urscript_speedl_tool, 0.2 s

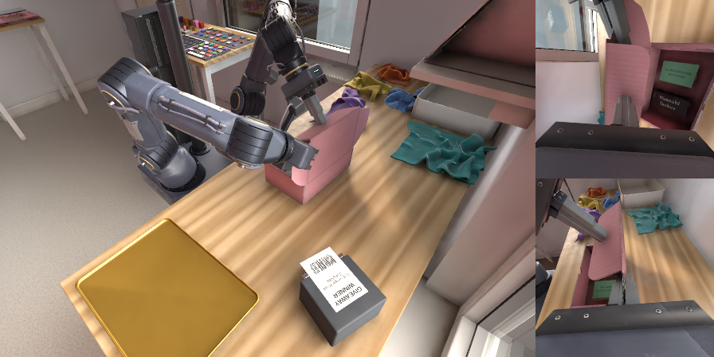R 88 429 547, 58 57 58, 71 0 -70, 2. L 121 398 637, 46 76 -46, -54 65 54, 0. Base. Camera 606, -2 68 73, 100 3 0

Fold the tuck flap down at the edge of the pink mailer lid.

speedl(in_tool([0.000, 0.000, 0.000, 0.00, 0.00, 0.00]), a=5) # right
rq_move(255) # right
speedl(in_tool([-0.001, 0.003, 0.052, 0.00, 0.00, 0.00]), a=5) # left
rq_move(254) # left
set_base([0.000, 0.000, 0.00])
